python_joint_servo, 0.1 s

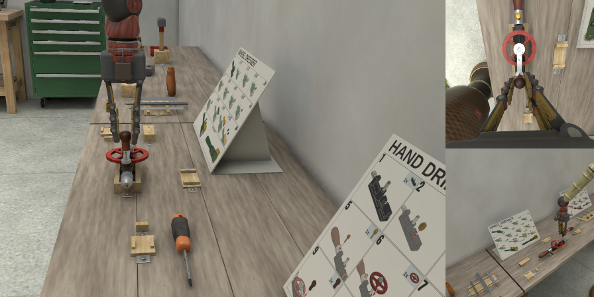R joints -18 4 40 95 -1 41 129, 511 150 919, -1 -1 -100, 94 -35 0, 24. Torso joints 200. Base. Camera 174 -823 1255, 49 80 -34, 86 -51 4
arm.servo_j([-0.306, 0.077, 0.692, 1.664, -0.014, 0.717, 2.245])
arm.gripper.move(0.024)
torso.move(0.200)
base.move(0.000, 0.000, 0.000)

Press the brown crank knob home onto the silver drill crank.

arm.servo_j([-0.309, 0.084, 0.692, 1.660, -0.018, 0.720, 2.250])
arm.gripper.move(0.000)
